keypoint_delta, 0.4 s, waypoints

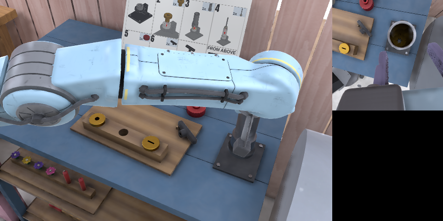R 158 452 478, 3 80 59, 100 0 -5, 60. Camera 1483, -1 69 72, 100 1 0

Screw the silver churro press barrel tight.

R501544538502500502502500500
